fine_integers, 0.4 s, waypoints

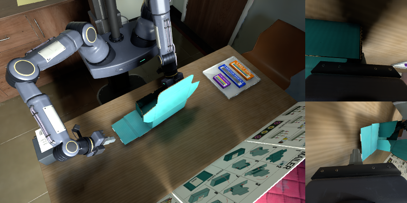R 517 -300 32, -8 71 -70, -7 69 72, 0. L 478 98 26, 57 1 -82, -10 99 -6, 9. Base. Camera 865 -319 847, -44 30 -85, 53 85 2
51661,-30001,3187,1481,-28494,-12070,0,47779,9782,2639,-1547,25313,-395,898,0,0,0

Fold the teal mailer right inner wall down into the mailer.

51417,-27454,1875,1453,-28399,-12349,0,47767,9758,2466,-1588,25236,-432,440,1,2,-2
